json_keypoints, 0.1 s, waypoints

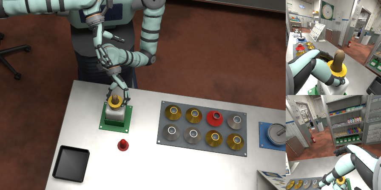R 427 31 1265, 40 71 -58, 81 -57 -12, 81, tips 13 -10 103, 18 89 104, 3 90 105. L 488 14 984, 70 -43 -57, -52 -85 0, 53, tips 13 -6 104, 17 -71 105, 3 -72 105. Camera 1024 -19 2186, -41 12 -90, 15 99 5
{"right": {"points": [378.5, -53.6, 1335.3, 385.9, 59.7, 1271.6, 467.8, 2.6, 1259.2], "thumb": [12.6, -10.3, 103.3], "index": [17.8, 89.0, 104.3], "middle": [3.4, 89.6, 105.3]}, "left": {"points": [404.5, 65.4, 1053.0, 469.3, -16.9, 983.9, 507.5, 45.5, 984.1], "thumb": [12.9, -6.2, 104.4], "index": [17.3, -71.4, 105.3], "middle": [2.8, -72.4, 104.8]}}

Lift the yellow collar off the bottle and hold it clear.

{"right": {"points": [378.6, -53.4, 1335.4, 386.1, 59.7, 1271.5, 468.0, 2.6, 1259.2], "thumb": [12.6, -6.3, 104.3], "index": [17.8, 85.0, 105.3], "middle": [3.4, 85.1, 105.3]}, "left": {"points": [404.6, 65.7, 1068.0, 473.0, -10.6, 999.0, 503.8, 39.7, 999.1], "thumb": [13.9, -31.6, 100.6], "index": [17.2, -54.5, 103.2], "middle": [3.3, -62.6, 103.2]}}
